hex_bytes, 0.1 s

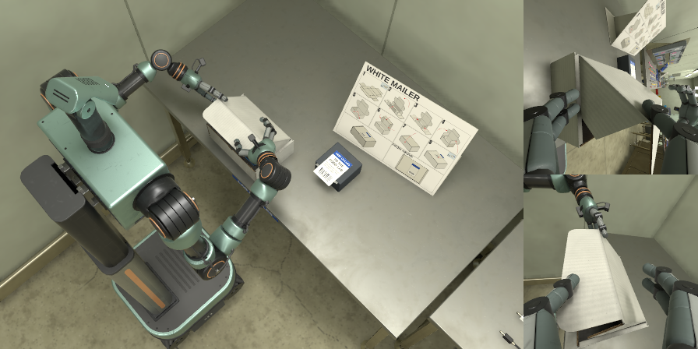R -94 1622 847, -32 45 83, 82 -30 48, 89, tips 0 -54 146, 12 52 147, -12 53 147. L -204 1696 1020, 80 49 -35, 29 -82 -48, 89, tips 0 54 145, 12 -52 147, -12 -53 147. Base. Camera 2672, -3 92 40, 100 4 0

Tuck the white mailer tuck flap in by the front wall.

78D7D68487F68087F34A48008008008008008008008008007F37F78047F580481A4F0800800800800800800800800800800800800
